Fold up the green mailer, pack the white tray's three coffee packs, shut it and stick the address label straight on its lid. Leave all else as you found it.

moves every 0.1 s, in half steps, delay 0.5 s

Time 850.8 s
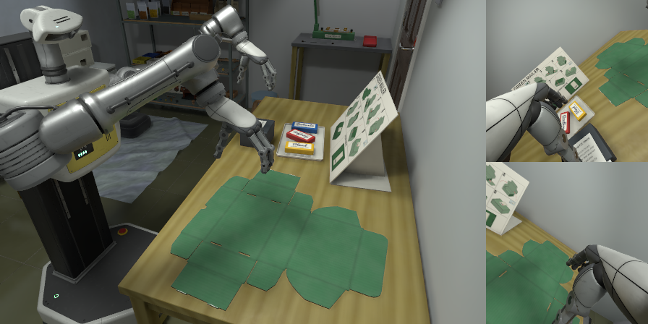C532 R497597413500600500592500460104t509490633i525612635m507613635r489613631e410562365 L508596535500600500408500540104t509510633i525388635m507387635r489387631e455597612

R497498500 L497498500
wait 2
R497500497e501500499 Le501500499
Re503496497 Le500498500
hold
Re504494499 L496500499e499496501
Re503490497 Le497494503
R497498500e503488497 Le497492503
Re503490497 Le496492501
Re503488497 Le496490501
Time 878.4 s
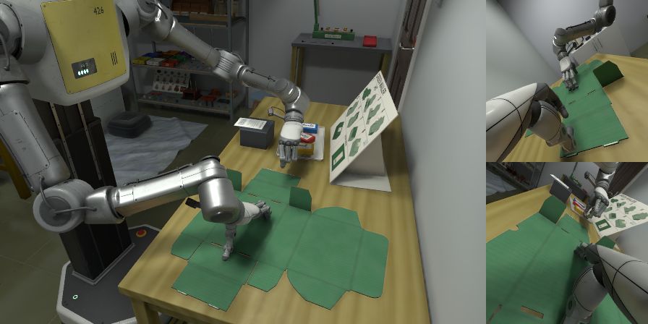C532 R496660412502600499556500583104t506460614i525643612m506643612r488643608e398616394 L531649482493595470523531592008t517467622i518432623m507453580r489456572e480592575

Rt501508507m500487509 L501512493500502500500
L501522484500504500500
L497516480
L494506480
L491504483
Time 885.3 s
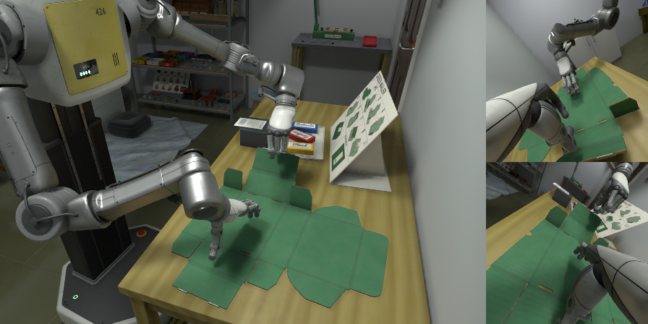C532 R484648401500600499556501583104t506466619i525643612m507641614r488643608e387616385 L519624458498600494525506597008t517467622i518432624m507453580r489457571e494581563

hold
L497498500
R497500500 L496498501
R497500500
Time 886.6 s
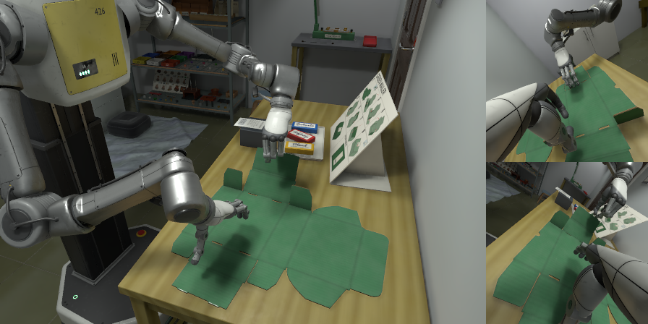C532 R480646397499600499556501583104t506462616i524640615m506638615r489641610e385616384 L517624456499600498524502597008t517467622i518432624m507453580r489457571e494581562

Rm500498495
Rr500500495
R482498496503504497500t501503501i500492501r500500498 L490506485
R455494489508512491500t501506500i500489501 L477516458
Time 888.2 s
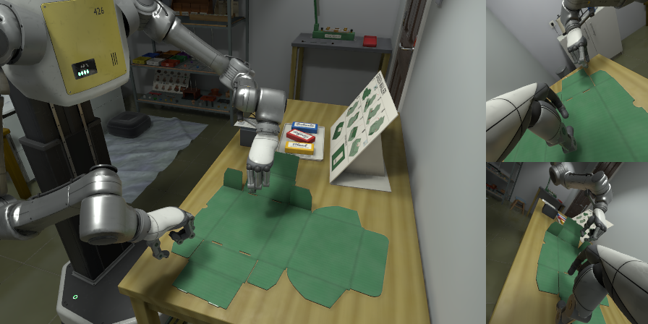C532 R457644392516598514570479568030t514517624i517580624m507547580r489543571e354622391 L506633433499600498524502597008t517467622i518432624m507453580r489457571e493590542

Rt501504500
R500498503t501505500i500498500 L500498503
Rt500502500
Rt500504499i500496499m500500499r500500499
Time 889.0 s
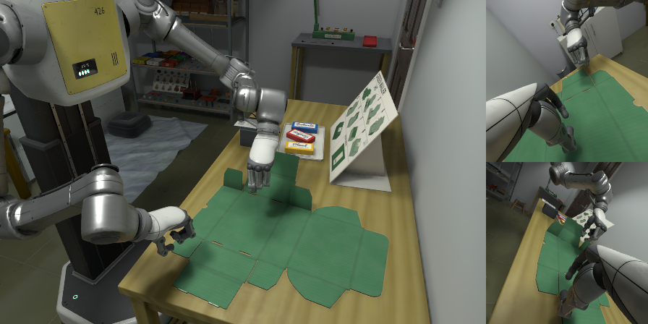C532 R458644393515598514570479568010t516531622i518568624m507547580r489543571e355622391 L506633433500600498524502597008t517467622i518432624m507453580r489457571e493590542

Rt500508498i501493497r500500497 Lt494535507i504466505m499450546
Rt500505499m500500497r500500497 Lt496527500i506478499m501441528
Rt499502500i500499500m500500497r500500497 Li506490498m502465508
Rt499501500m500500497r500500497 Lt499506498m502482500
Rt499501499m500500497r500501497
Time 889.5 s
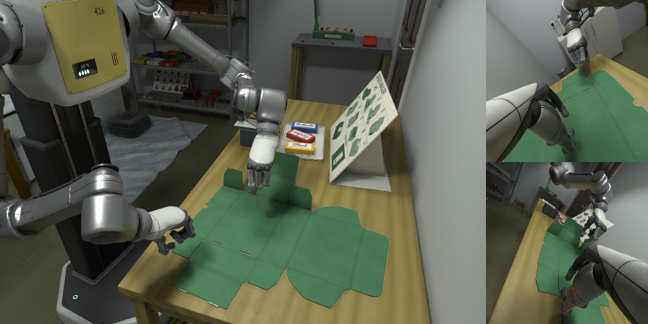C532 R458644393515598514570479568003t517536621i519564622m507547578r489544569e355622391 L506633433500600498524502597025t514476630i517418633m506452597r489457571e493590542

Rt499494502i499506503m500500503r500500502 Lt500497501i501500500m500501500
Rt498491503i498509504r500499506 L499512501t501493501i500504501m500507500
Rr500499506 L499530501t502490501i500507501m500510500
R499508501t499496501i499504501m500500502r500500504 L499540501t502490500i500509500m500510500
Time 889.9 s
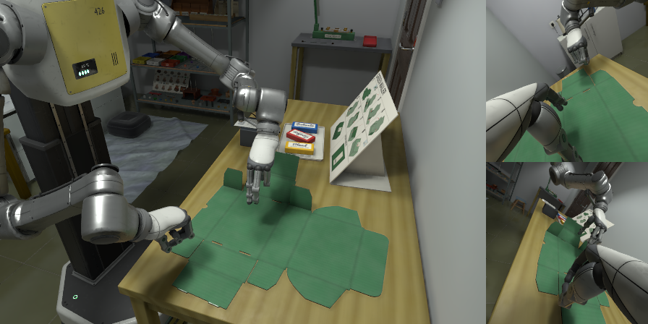C532 R458644393515598514570479568000t519543620i520559620m507547574r489544565e355622391 L506633433500600498524502597101t509508633i525389635m506392636r489457571e493590542

R499522501m500500502 L499540501t500498499i500510499m500505500
R499528501m500500502 L499540501t500498500i500502499m500504500
R499528501m500500502e502506513 L499540501t500498500i500502500
R499528501m500500502e503506514 L499540501t500496500r500499500
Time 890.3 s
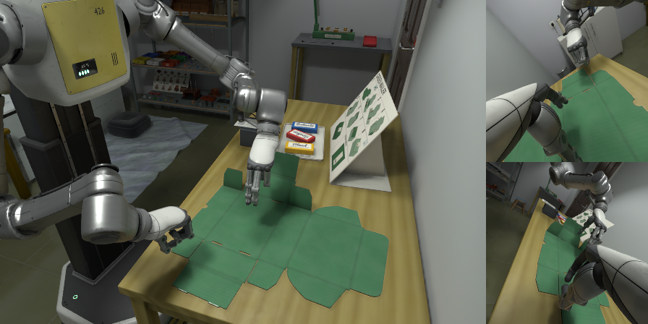C532 R458644393515598514570479568004t517536622i518566624m507547576r489543568e355622391 L506636433499600498524502597095t510504634i526391636m507394635r489457571e492591542

R499528501 L499538501t500500499i500501500
R497518503 L499534501t500499500m500501500
L499528501i500501500m500500499
L497524503m500499500
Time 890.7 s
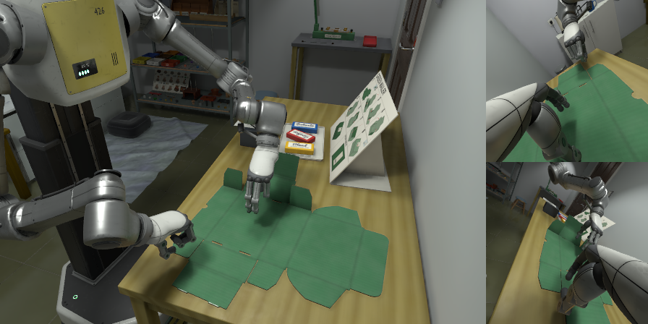C532 R458649393515598514570479568008t517534623i518568624m507547578r489543571e354623393 L506645433499600498524502597081t511498634i526400635m507401635r489457571e489594541

L497522503m500499500
L499526504t500499500
hold
R503500500 Lt500497501
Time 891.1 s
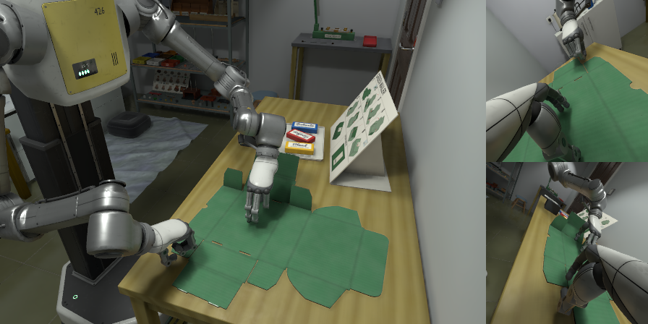C532 R458654393515598514570479568008t517534623i518568624m507547580r489543571e354624394 L506653433499600498524502597078t511496634i526401635m507403635r489456571e487597540

Lm500500501
hold
Lt501496501
Lm500499501
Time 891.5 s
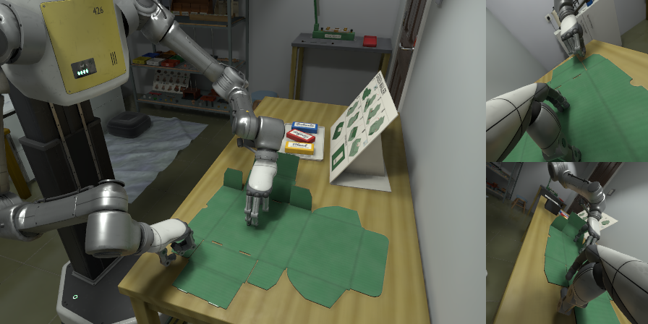C532 R457654393515598514570479568008t517534623i518568624m507547580r489543571e354624394 L506654433501600499524501597079t511498633i526402635m507403635r489456571e487597539

R504498501
Lt501495501
hold
R500500500
Lt500496500i500501500m500501501
R501504504 Lt500493500i500503500m500503500r500500498
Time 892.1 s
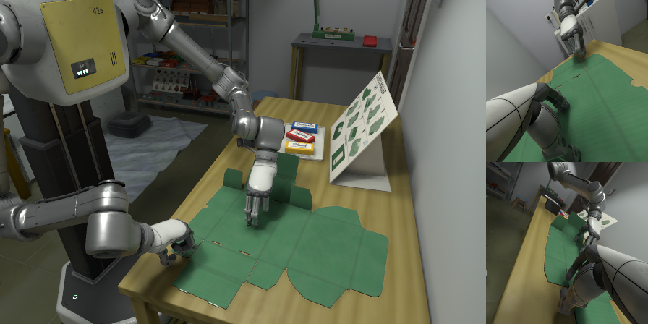C532 R457654393515598514570479568008t517534623i518568624m507547580r489543571e354624394 L506654433501600499524501597079t511498634i526403636m507403635r489456571e487597539

R504514515 Lt500489500i500505500m500505500r500500497
R509520522501502501500 L499526507t500490500m500504500r500500497
R510512521 Lt500492501i500503501m500503501r500500497
R507502518500500500500 Lt500493501i500502501m500502501r500500497
R507500515 Lt500494501i500501500m500501501r500500497
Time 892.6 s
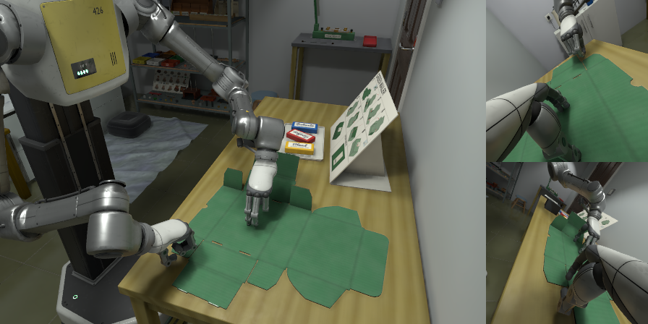C532 R458654393515598514570479568008t517534623i518568624m507547580r489543571e355624394 L506654432501600499524501597079t511498634i526403635m507403635r489456571e487597539

R506500514 Lr500499499
R504500510
R503496506t501505499 Lt500494500r500500501
R503492506t501506499 L499526507t500495500m500499500r500500502
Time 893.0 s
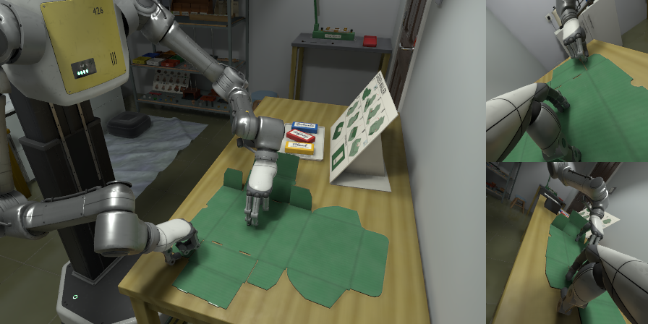C532 R459657397515598514571479568009t517532623i518568624m507547580r489543571e355625397 L506654432500600498524501597078t511498634i526403636m507403635r489456566e487597539

R503486506t501507498
R504480507t501508498 Li499500500r500500502
R504474510t502509498 Lt500496501r500501502
R507468513t502510497
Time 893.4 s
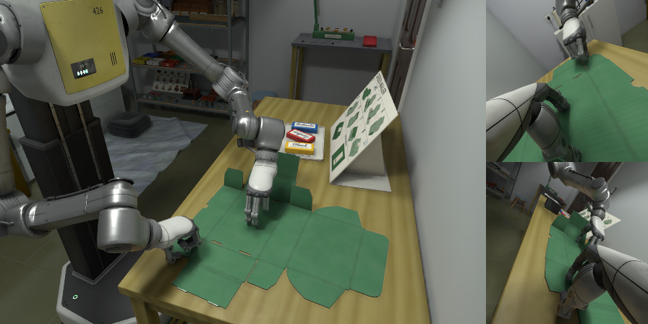C532 R460656398515598514571479568012t516529623i518568624m507547580r489543571e356625397 L506654432501600498524501597079t511499633i526404635m507404635r489455565e487597539

R510464518t502511497e514504505
R516462527t502511497 Lr500500501
R520460536t502511497
R523464545t502510498
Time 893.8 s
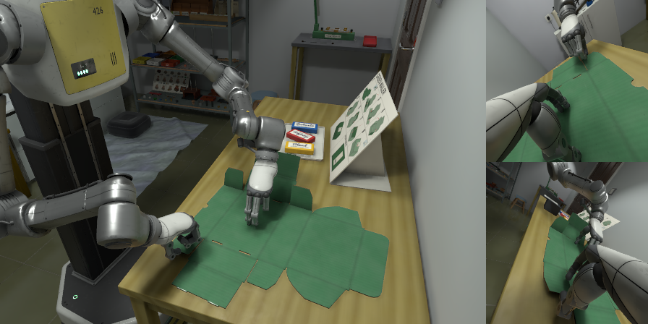C532 R460652399515598514571479568012t516529623i518568624m507547580r489543571e356625397 L506654433501600499524501597079t511499633i526404635m507404634r489456568e487597539

R525472549500502500500t499498501
R528482552499506501500t499494502 Lt501493501
R529496553497508503500t499494502e529510542
R528512555497510503500e520506531 Lr500500499
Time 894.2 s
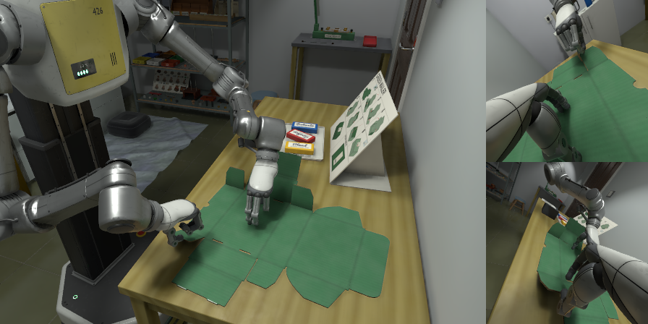C532 R463644404515598514571479568003t518538621i518568624m507547580r489543571e360625398 L507654433500600498525501597079t510501633i526406635m507404635r489456569e487597539

R526526553497510503500e509502514
R523538545496510504500t500499500e503500503
R519546535497510503500e499500499
R513548524499508501500e496504507 Lr500500499
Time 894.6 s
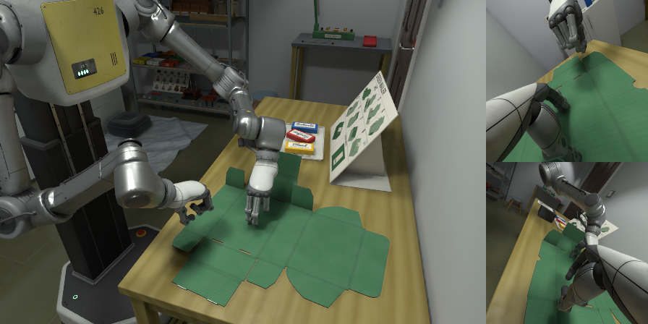C532 R469641415514598513573481565006t517535622i518568624m507547580r489543571e366627404 L507654433500600498525501597079t510501634i526405635m507404635r489456569e487597539

R507542515499506501500
R504528507
R500516503
hold
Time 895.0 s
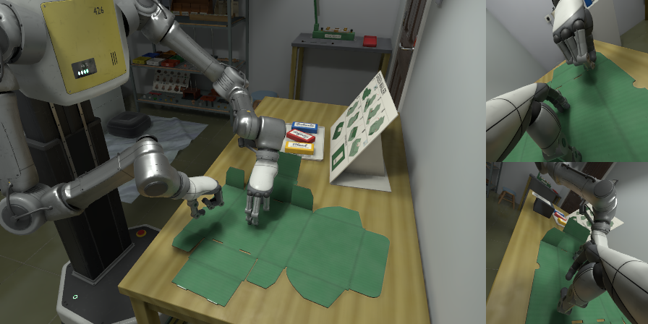C532 R474648425512599509579485560008t517534622i518568624m507547580r489543571e367627405 L507654433500600499525501597079t510500634i526405635m507404635r489456569e487597539

R497488494500496500500
R491456483500490500500
R488432469501484499500
R492434451507482493500
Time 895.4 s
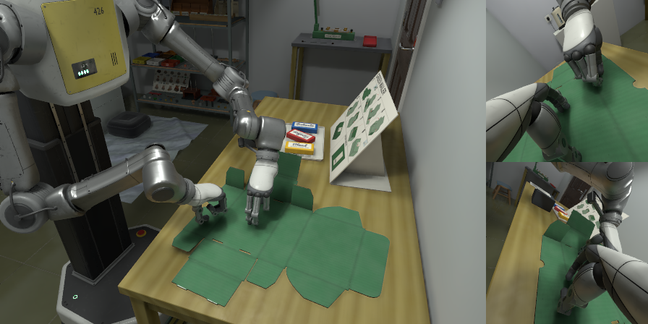C532 R475655428511599508580486558008t517534622i518568624m507547580r489543571e367628408 L507654433500600499525501597079t510500634i526405635m507404635r489456568e487597539

R503448431508486491500e510476435
R524466409503492497500e529470436
R542484396e546466436
R555496394e554464441
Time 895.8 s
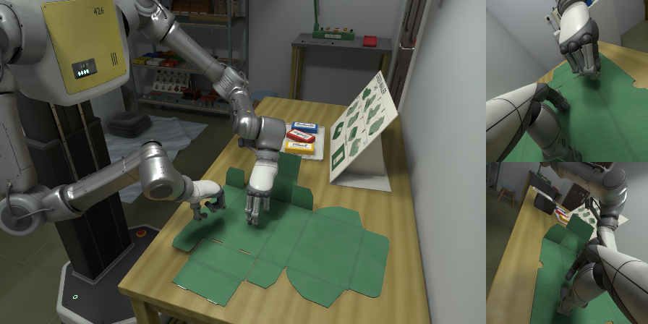C532 R473647424511599509576485563008t517534622i518568624m507547580r489543571e368626401 L507654433500600499525501597079t510500634i526405635m507404635r489456568e487597539

R562508399e560464452
R571520407500500500500e566462464
R575528414e575460472
R578532414500500497500
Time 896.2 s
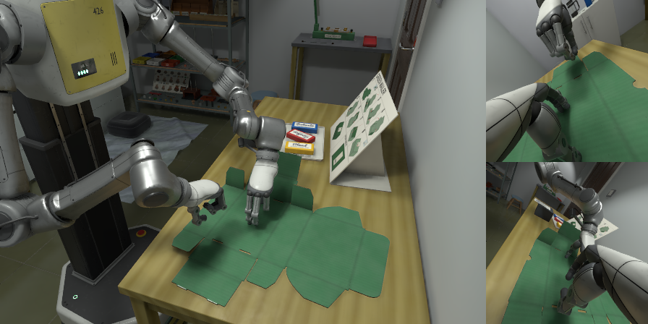C532 R478639406514598513571481568008t517534622i518568624m507547580r489543571e373620387 L507654433500600498525501597079t510501634i526405635m507404635r489456568e487597539

R572538422
R554552441500502497500
R533552463
R515530484
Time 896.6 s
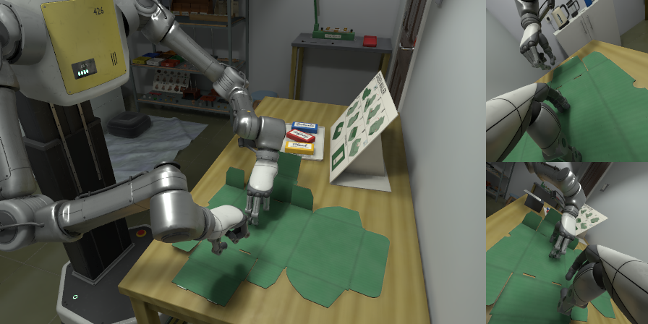C532 R493643385513598514571481568008t517534622i518568624m507547580r489543571e388611378 L507654433500600498525501597079t510501634i526405635m507404635r489456568e487597539

R503510497
hold
hold
hold
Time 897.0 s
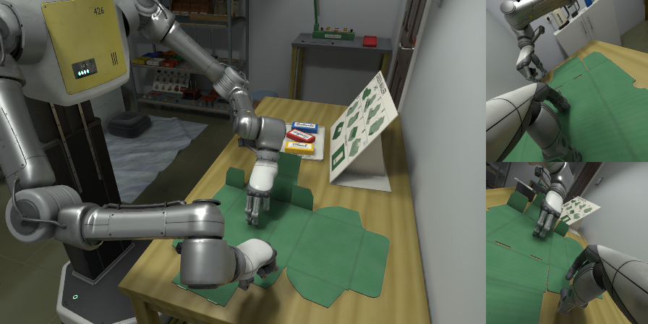C532 R505653371515598516571478567008t517534622i518568624m507547580r489543571e402603375 L507654433500600498525501597079t510501634i526406635m507404635r489456568e487597539

hold
hold
R500502500
hold
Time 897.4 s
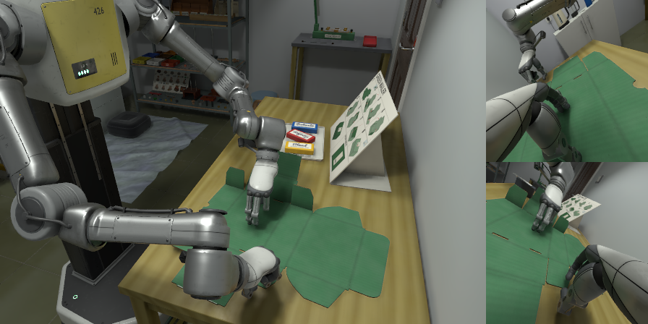C532 R506654371515598515571479567008t517534622i518568624m507547580r489543571e402603376 L507654433500600498525501597079t510501634i526405635m507404635r489456568e487597539

hold
R502512510500502500500 L496528504
R502522518500504500500 L496530504
R503516520500504500500
R507506518
R507504515
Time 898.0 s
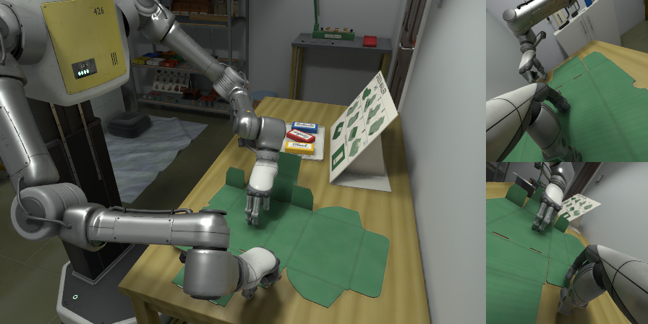C532 R506654371515598515571479567008t517534622i518568624m507547580r489543571e402603376 L507654433500600498525501597079t510501634i526405635m507404635r489456568e487597539

R506504514
R506502511
R503500508t501505500
R503496508t501507499
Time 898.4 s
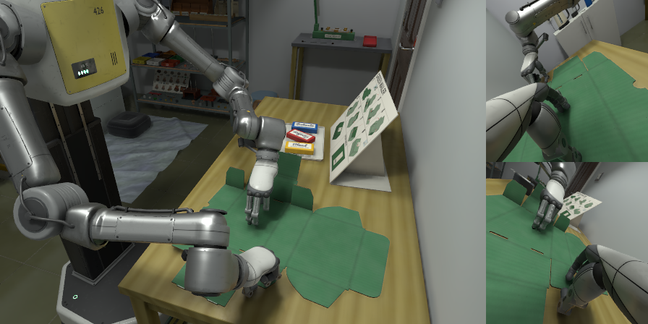C532 R507657374516598514572479566009t517533622i518568624m507547580r489543571e402605378 L507654433500600498525501597079t510501634i526406635m507404635r489456568e487597539

R503490508t501508499
R503484511t502510498 L496530507r500500501
R504478513t502511497 Lt501493501
R507472518t502513497
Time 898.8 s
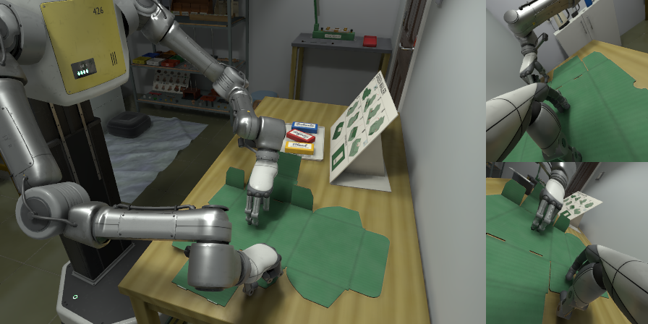C532 R507656375516598514572479566013t516528623i518568624m507547580r489543571e403605379 L507654432500600498525502597080t510501633i526406635m507405634r489456568e487597539

R510468521t502512496
R512464520t500499500
R515462525t499495501
R519466535
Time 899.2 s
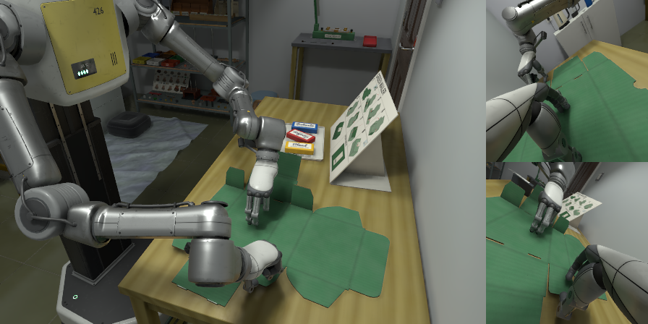C532 R508653376516598514572479566014t516528624i518568624m507547580r489543571e402605378 L507654433500600498524502597080t510502633i525406635m507405634r489456568e487597539

R522472543
R528482549499504501500
R529492550497508503500
R529506550497510503500
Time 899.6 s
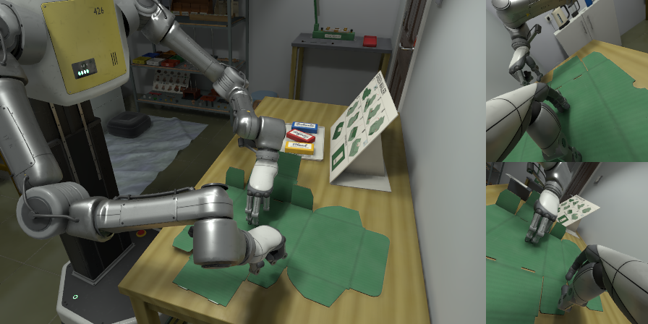C532 R510646382516598514572479566005t517536622i518568624m507547580r489543571e403605379 L507654433500600498524501597080t510501633i525406635m507404634r489456569e487597539

R528520552497510503500
R525534546496510504500
R520544539496510504500
R516546529497508503500e509502514
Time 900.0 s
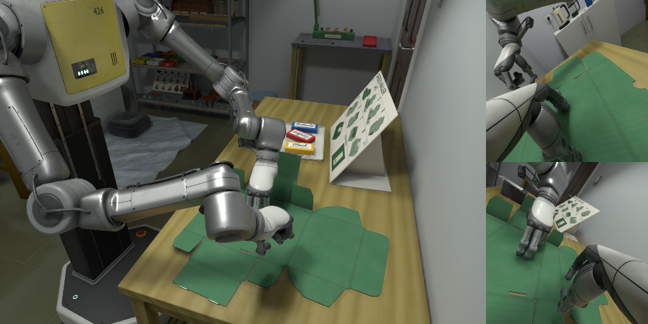C532 R516641392515598513575481564007t517534622i518568624m507547580r489543571e407605383 L507654433500600498524501597080t510501633i525406635m507404634r489456569e487597539

R510544518499506501500e506500506
R504532507500504500500e504500507
R503518503
R500508500
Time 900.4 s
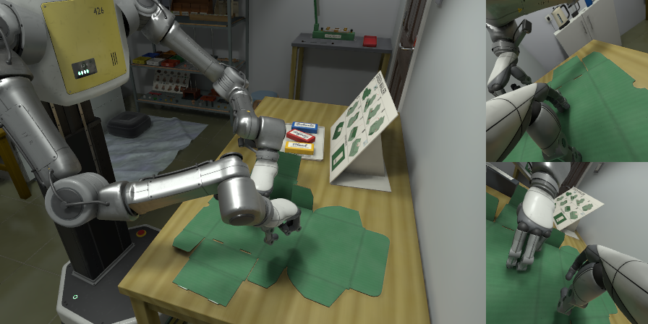C532 R521648402512599509580485558007t517534622i518568624m507547580r489543571e411607391 L507654433500600498524501597080t510501633i525406635m507404635r489456569e487597539

R500498497
R493466487500492500500
R484436476500484500500
R466430467504482496500
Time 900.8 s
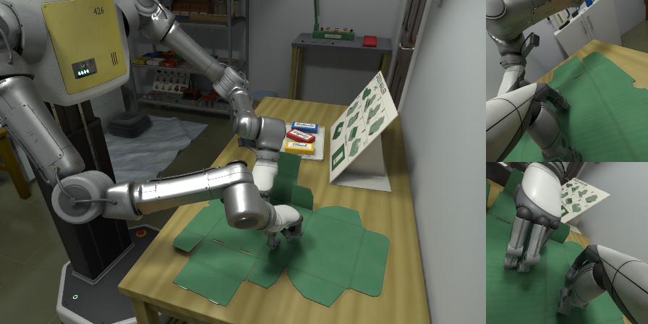C532 R523655404512599508582486556007t517534622i518568624m507547580r489543571e412607392 L507654433500600498524501597080t510501633i525406635m507404635r489456569e487597539

R447442457508484491500
R424462443506490494500
R406480434
R392494445500498503500
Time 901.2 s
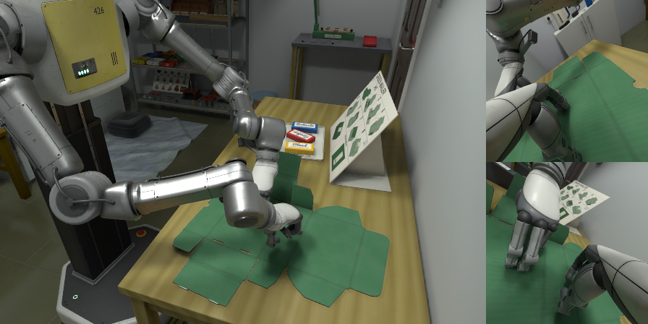C532 R521648402512599509578486561007t517534622i518568624m507547580r489543571e411606388 L507654433500600498524501597080t510501633i525406635m507404634r489456569e487597539

R382506467
R380520498e390532496
R382530525e386536517
R382534539503498500500e382532525
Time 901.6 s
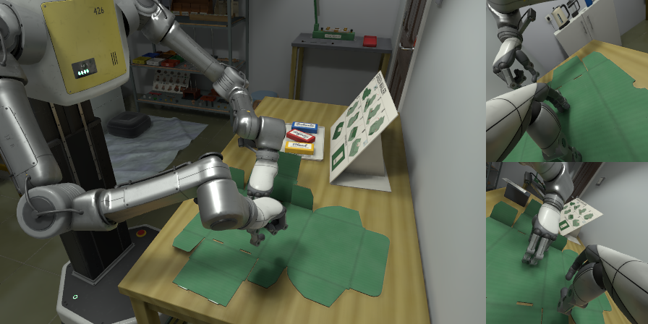C532 R506639391516598512573480566007t517534622i518568624m507547580r489543571e397607377 L507654433500600498524501597080t510501633i525406635m507404634r489456569e487597539

R385536539e383524529
R406550531504500501500
R432558524
R465540513
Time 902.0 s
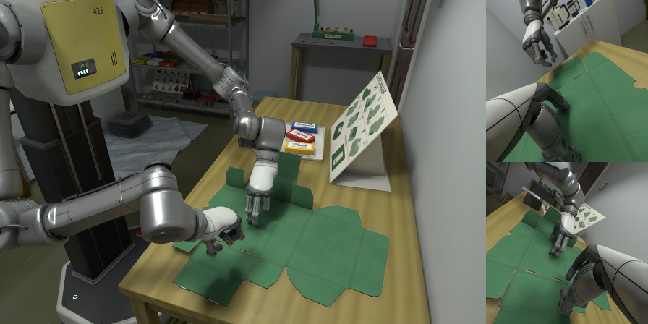C532 R480642389515598512573481566007t517534622i518568624m507547580r489543571e372614376 L507654433500600498524501597080t510501633i525406635m507404635r489456569e487597539

R490514504
hold
hold
R501512501510498490500
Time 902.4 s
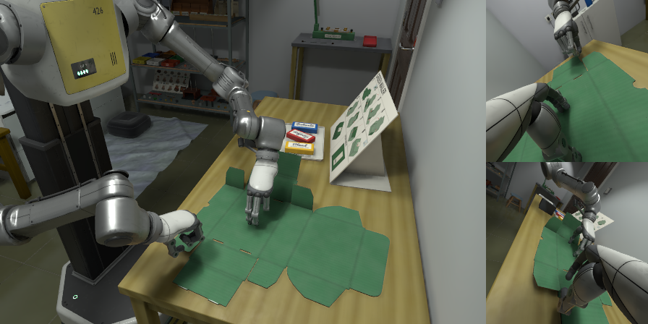C532 R459652396516598514572479566007t517534622i518568624m507547580r489543571e351618383 L507654433500600498524502597080t510501633i525406635m507404635r489456569e487597539

R503520503517498480500
R506514508513500487500
R509504514504500496500
R510502515
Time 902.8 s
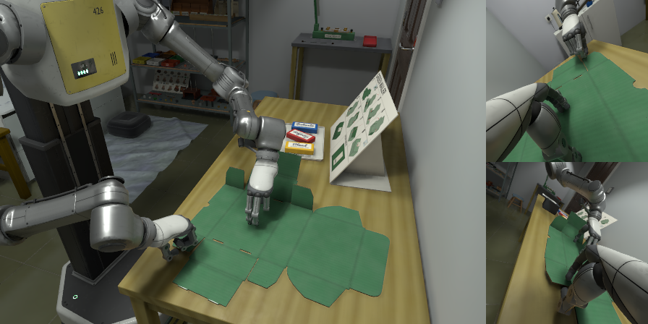C532 R458654397515598514572479566007t517534622i518568624m507547580r489543571e349618383 L507654433500600498524501597080t510501633i525406635m507404635r489456569e487597539

R509502517
R509496517
R509490517
R510486518t501505500
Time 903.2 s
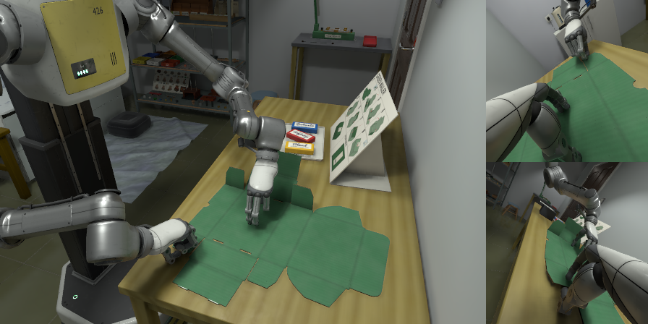C532 R459656399524594522569467564007t517534622i518568624m507547580r489543571e347619385 L507654433500600498524502597080t510501633i525406635m507404635r489456569e487597539

R510482521t501508500
R512472520t501506500
R512462522t501504499
R516460532e519508512
